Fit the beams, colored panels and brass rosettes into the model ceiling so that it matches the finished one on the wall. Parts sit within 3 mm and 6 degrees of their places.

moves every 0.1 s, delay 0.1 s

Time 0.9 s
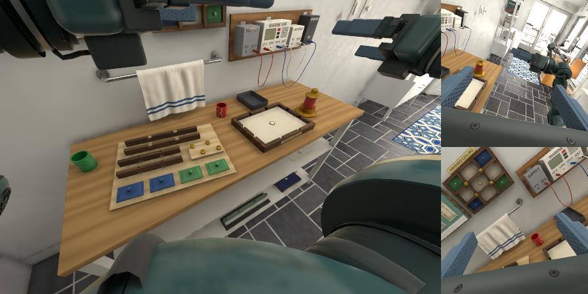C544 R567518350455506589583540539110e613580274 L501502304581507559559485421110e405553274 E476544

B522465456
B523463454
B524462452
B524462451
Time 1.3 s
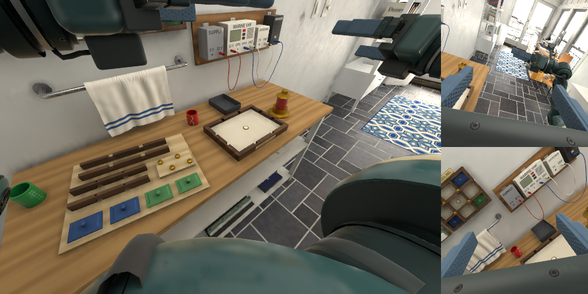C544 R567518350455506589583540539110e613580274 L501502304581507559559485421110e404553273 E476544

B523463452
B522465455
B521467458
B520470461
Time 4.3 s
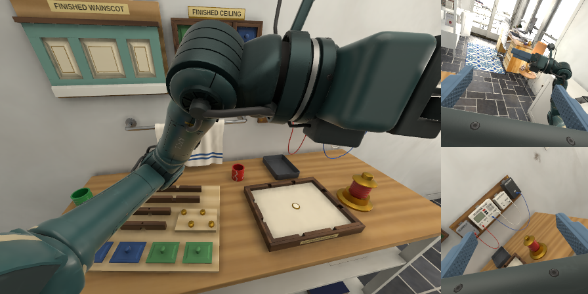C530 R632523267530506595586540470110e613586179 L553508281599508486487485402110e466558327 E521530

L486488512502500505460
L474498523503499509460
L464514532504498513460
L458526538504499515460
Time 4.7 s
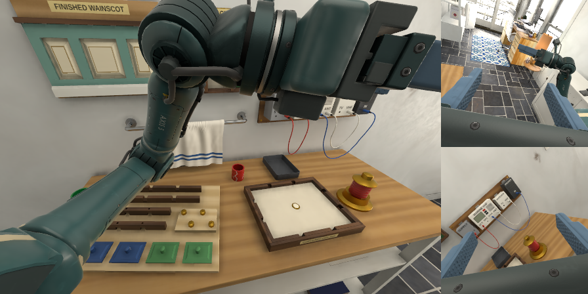C530 R632523267530506595586540470110e613586179 L545506288598518487490487401082e460554329 E521530

L457532538504499515460
L458536538504499514460
L459538537504499513463
L459539537503499512500e459524486
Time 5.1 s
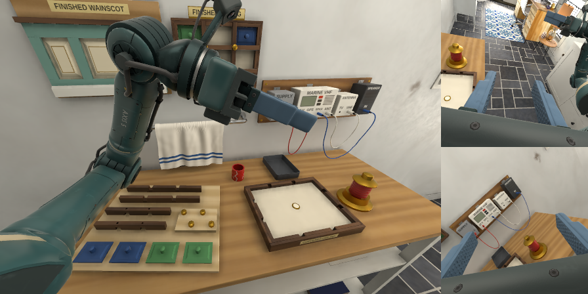C530 R632523267530506595586540470110e613586179 L526520304592539490493491401046e438559328 E521530

L459540536503499511500e459522482
L460541536503499511500e460519480
L460540536503498511500
L460541535502498510500
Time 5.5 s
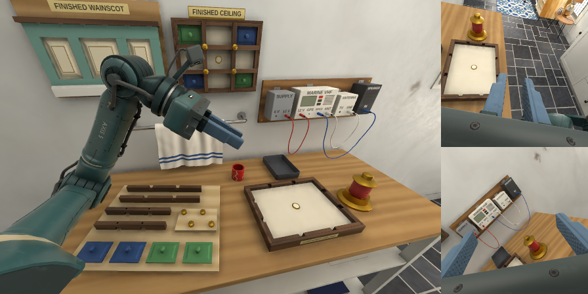C530 R632523267530506595586540470110e613586179 L508537320584553494496495400023e420568321 E521530

L460541535502499509500
L461541535502499508500
L462541534502499508500
L462542534502499507500
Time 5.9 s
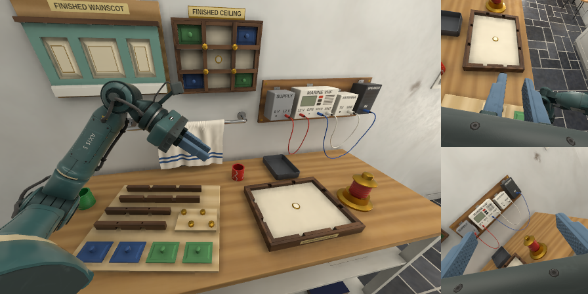C530 R632523267530506595586540470110e613586179 L491555335577564496498497400023e405573310 E521530

L461542534501500506500
L461542533501500506500e488506484
L462542533501499506500
L463542533501499505500
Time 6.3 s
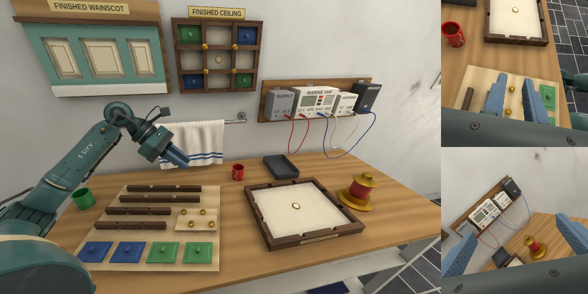C530 R632523267530506595586540470110e613586179 L474573349571570498498498400023e397576301 E521530

L463542533501499504500
L463543533502499504500
L464543532
L466542531501500503500
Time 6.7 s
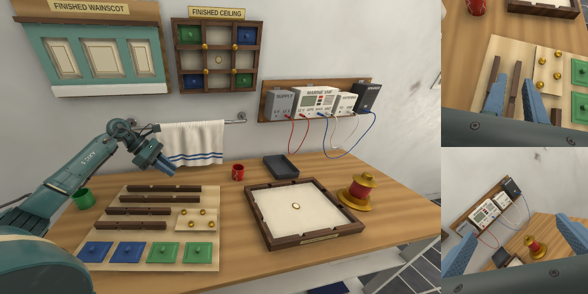C530 R632523267530506595586540470110e613586179 L457591363567574499500500400023e396578298 E521530

L470539528
L478531521
L485523515
L493512508
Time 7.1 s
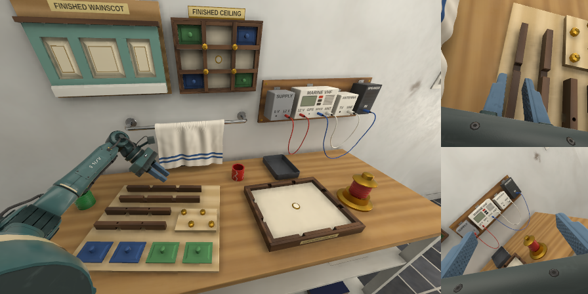C530 R632523267530506595586540470110e613586179 L445607374566575499499500400023e399579301 E521530

L498504503
hold
L500499500500500501500
hold
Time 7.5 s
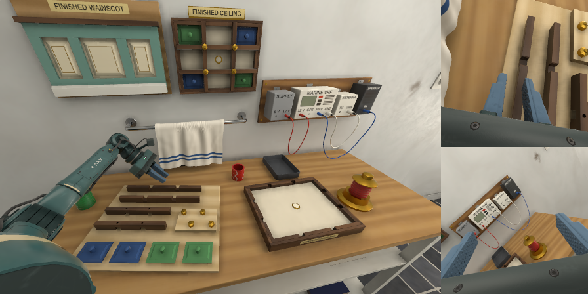C530 R632523267530506595586540470110e613586179 L444609375566575500499500400023e400579302 E521530

L500501499
L498505494500499500500
L496510489
L497515491
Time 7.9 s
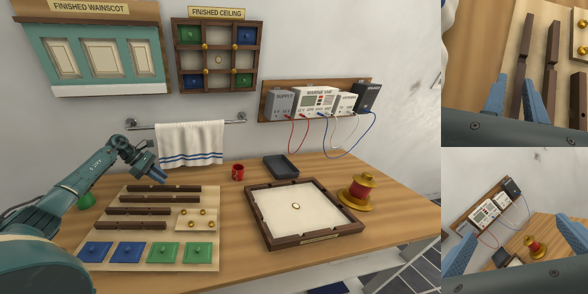C530 R632523267530506595586540470110e613586179 L443610373565576500500500400023e399579300 E521530

L498517495
L500517498
L500514500
L500509500
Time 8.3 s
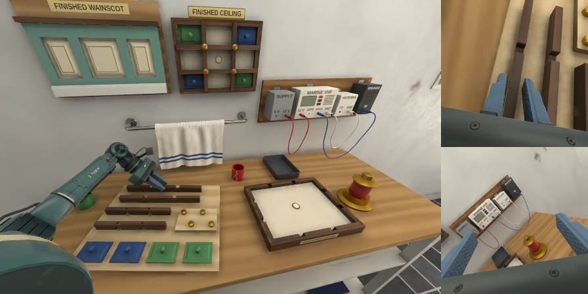C530 R632523267530506595586540470110e613586179 L443617371565576500500500400023e397582297 E521530

hold
hold
L500500500500500500477
hold
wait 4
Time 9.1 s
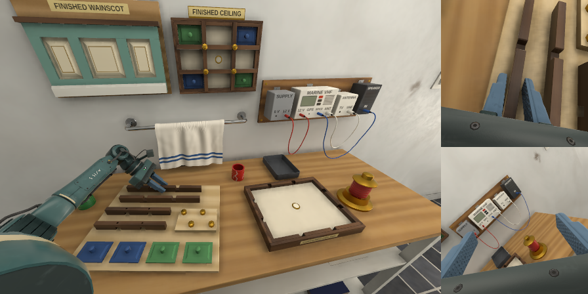C530 R632523267530506595586540470110e613586179 L443619371565576500500500400023e398582297 E521530

hold
hold
hold
hold
L500488500e500499500
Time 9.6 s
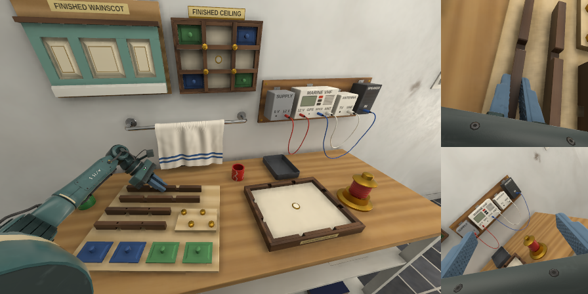C530 R632523267530506595586540470110e613586179 L443619371565576500500500400013e398582297 E521530

L503476500
L517474499
L534479498
L549484497500499500500
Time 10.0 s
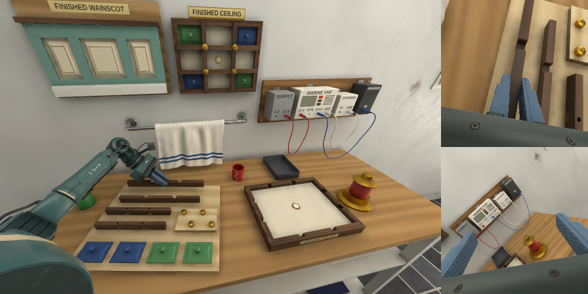C530 R632523267530506595586540470110e613586179 L448610371565576500500500400013e398581298 E521530

L558488496
L561491496500499499500e524512513
L562493496500499499500e529512515
L562494496500499500500e531510516
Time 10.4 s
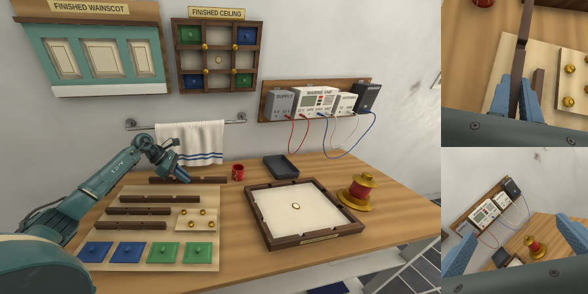C530 R632523267530506595586540470110e613586179 L473606370565576501502500400013e405584303 E521530

L562494496500498500500e533508516
L562495496500498500500e535507516
L562496496500498500500e538505515
L562497496500497500500e541503514
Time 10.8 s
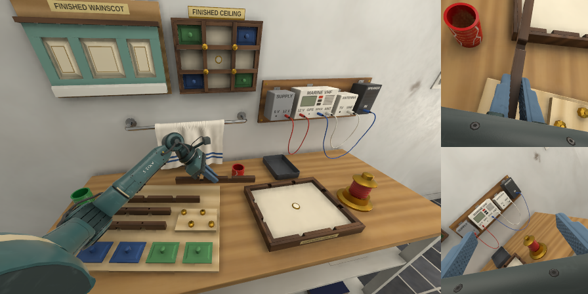C530 R632523267530506595586540470110e613586179 L500603368565576502504500400013e420588310 E521530

L562497496500497500500e542501513
L562498496500497501500e544499512
L562498496500497501500e546497510
L562499496500497500500e547495507
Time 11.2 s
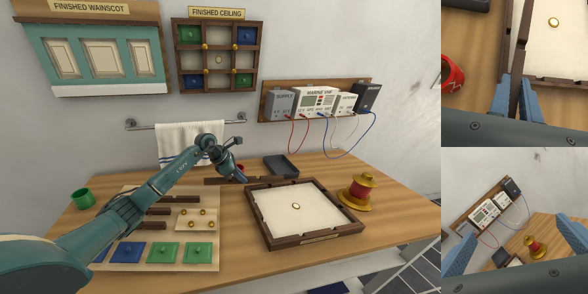C530 R632523267530506595586540470110e613586179 L527603366564577505509499400013e438588316 E521530

L561500496500496500500e548493504
L561501496501496501500e549490502
L560502496501496501500e550488499
L555505497500496501500
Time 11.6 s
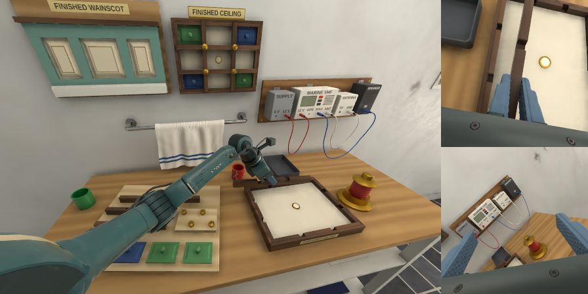C530 R632523267530506595586540470110e613586179 L554603365562578509514500401013e460585318 E521530

L545509498500496500500
L527513499500497500500
L511515500
L502511500
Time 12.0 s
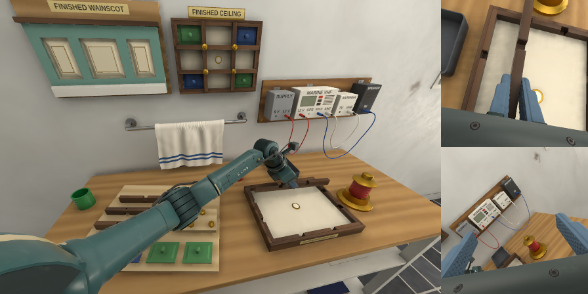C530 R632523267530506595586540470110e613586179 L570607364561578512519500402013e476580316 E521530

L500505500
hold
hold
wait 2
L498502497
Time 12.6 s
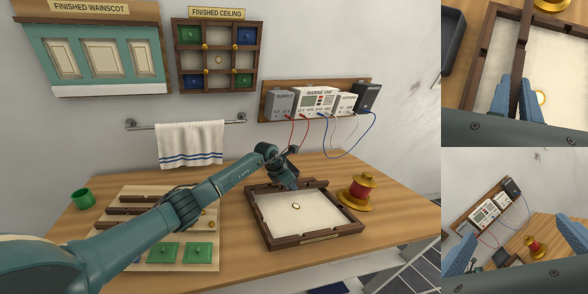C530 R632523267530506595586540470110e613586179 L570609364561578512519500402013e477581316 E521530

L497503494
L496504493
L496504493
L497504496
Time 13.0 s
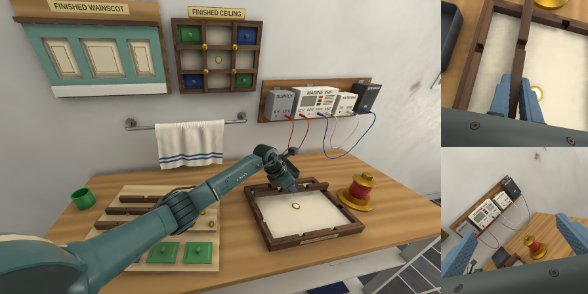C530 R632523267530506595586540470110e613586179 L569610362561578512519500402013e475583315 E521530

L499504499
L500504500
L501504500
L501504500
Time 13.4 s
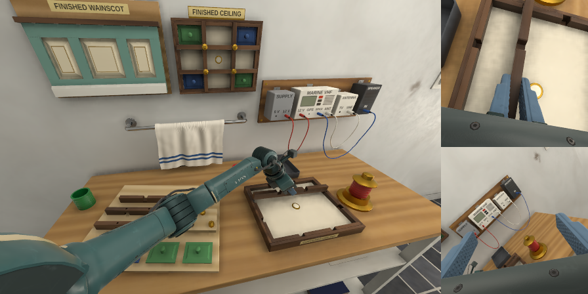C530 R632523267530506595586540470110e613586179 L569612361561578512519500402013e474585315 E521530

L500503500
L501502500
hold
L501501500
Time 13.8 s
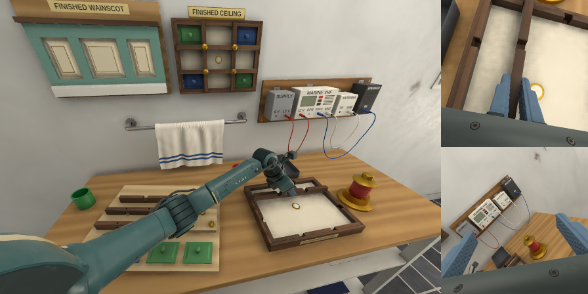C530 R632523267530506595586540470110e613586179 L569613361561578511519500402013e474585314 E521530

L501502500500500499500
L500503500501500498500
L500504500501500498500
L500505500
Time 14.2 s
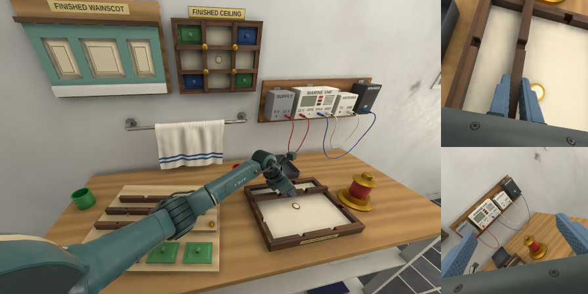C530 R632523267530506595586540470110e613586179 L569614361563577512518501402013e473586314 E521530

L500508500500500499500
L500508500
L500506500
L500504500
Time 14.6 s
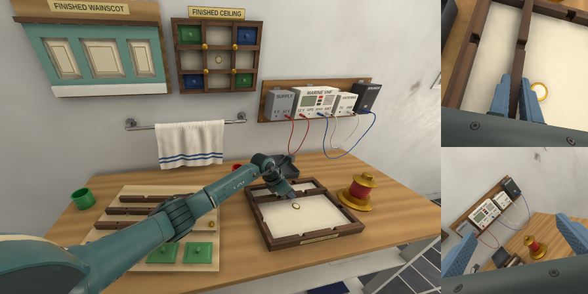C530 R632523267530506595586540470110e613586179 L569617361564576512519500402013e473587313 E521530

hold
hold
L500502500499500501510
hold
hold
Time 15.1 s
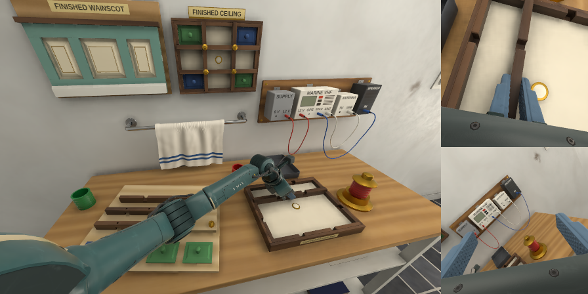C530 R632523267530506595586540470110e613586179 L569618361564576512519500402016e472588313 E521530

hold
L500497500
L500487500
L496476500
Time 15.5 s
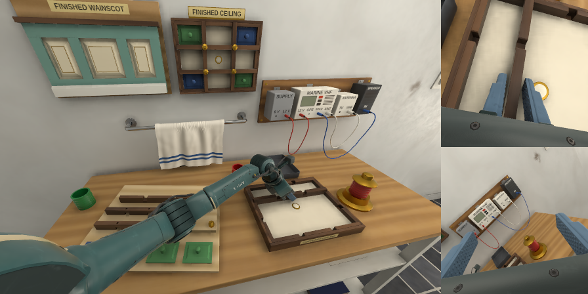C530 R632523267530506595586540470110e613586179 L569618361564576512519500402023e473587313 E521530

L481470501
L463472501500501500500e471503507
L448478501500502500500e459508504
L439486501500503500500e451509502
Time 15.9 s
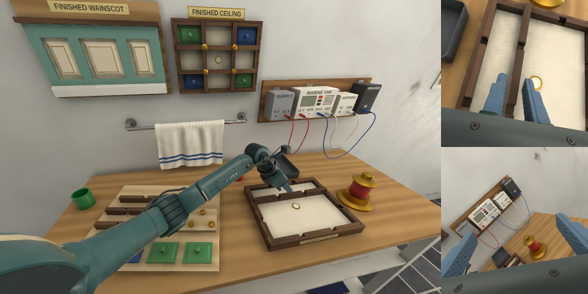C530 R632523267530506595586540470110e613586179 L561606361564576512518500402023e466586316 E521530

L435492501500504500500e447508499
L434495500e447506496
L434497500499503501500e448504492
L434498500499504501500e450501490
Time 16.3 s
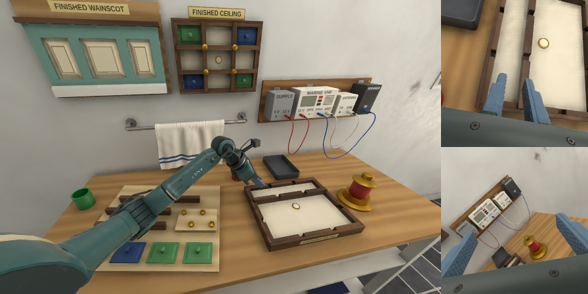C530 R632523267530506595586540470110e613586179 L534601361564576510514501401023e444590315 E521530

L434500500
L434501500500503500500
L434502500500504500500
L434502501
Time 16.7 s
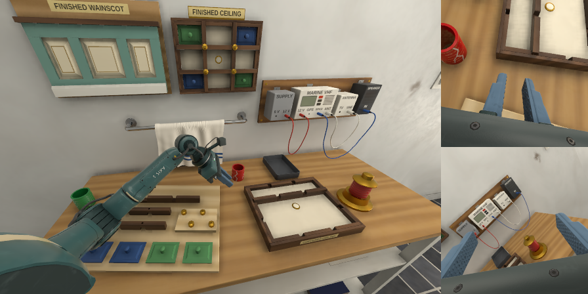C530 R632523267530506595586540470110e613586179 L506601361564576507510500401023e422589310 E521530

L435503501500503501500e460491478
L435504500500503501500e464490478
L435505500500503500500
L435506501500503500500
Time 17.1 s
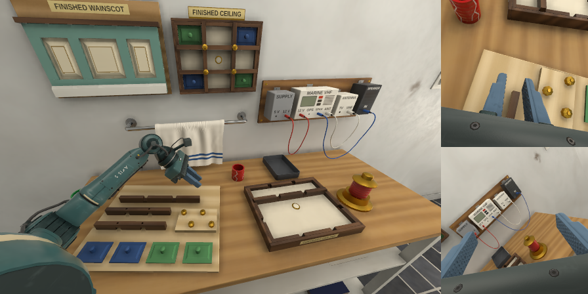C530 R632523267530506595586540470110e613586179 L478602361564577504505500400023e403585300 E521530

L438507501500503501500
L444508500499502501500
L456508500499502500500
L470508500
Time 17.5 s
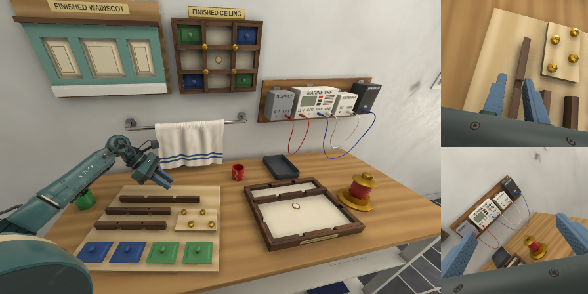C530 R632523267530506595586540470110e613586179 L451604361564577501502500400023e391579292 E521530

L485506500
hold
hold
hold
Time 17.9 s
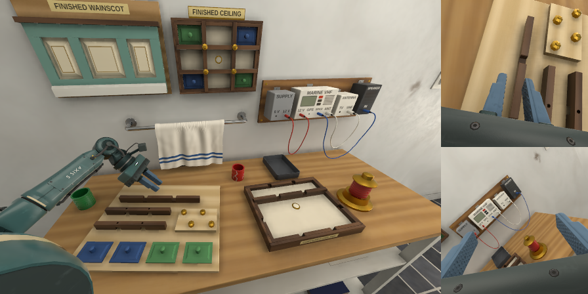C530 R632523267530506595586540470110e613586179 L443606361564577500500500400023e389577289 E521530

L501509495
L501518490500500501500e498507490
L501522491e500510490
L500520495
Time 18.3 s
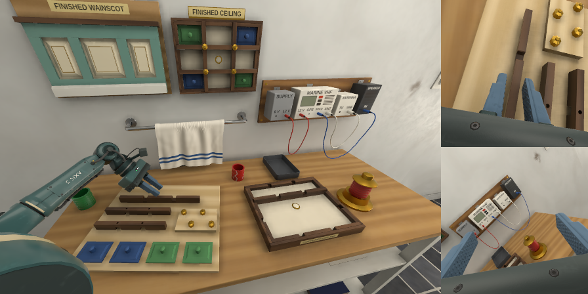C530 R632523267530506595586540470110e613586179 L443611358563577500500500400023e389579287 E521530

L500519498
L500517499
L500510500
hold
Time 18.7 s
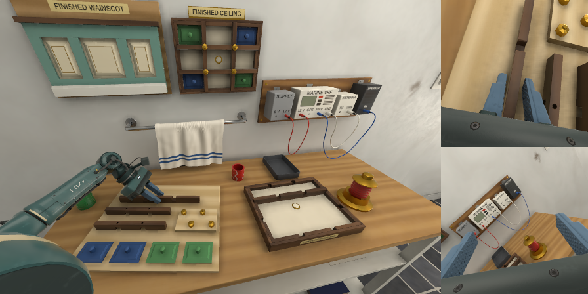C530 R632523267530506595586540470110e613586179 L443619358563577500500500400023e389582285 E521530

hold
L500499500500500500477
hold
hold
hold
